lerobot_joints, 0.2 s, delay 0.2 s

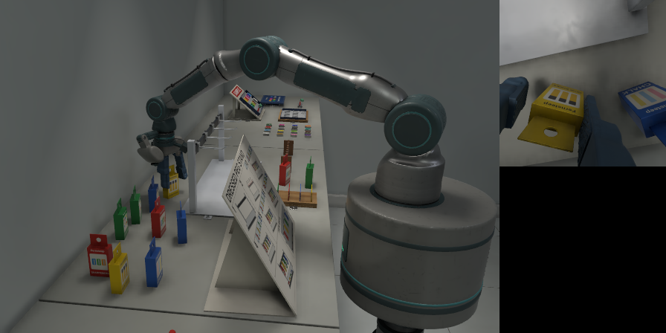R joints 11 66 56 0 57 9, 747 -144 54, 0 0 -100, 34 94 0, 63. Torso joints 220. Base. Camera 127 1090 611, 25 -90 -34, -96 -27 1
{"j1.pos": 11.4, "j2.pos": 66.4, "j3.pos": 56.0, "j4.pos": -0.1, "j5.pos": 57.1, "j6.pos": 8.6, "grip.pos": 70, "t1.pos": 220.0, "forward.pos": 0.0, "left.pos": 0.0, "turn_left.pos": 0.0}

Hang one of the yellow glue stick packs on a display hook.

{"j1.pos": 11.3, "j2.pos": 66.4, "j3.pos": 55.8, "j4.pos": -0.1, "j5.pos": 57.3, "j6.pos": 8.6, "grip.pos": 50, "t1.pos": 220.0, "forward.pos": 0.1, "left.pos": 0.0, "turn_left.pos": 0.0}
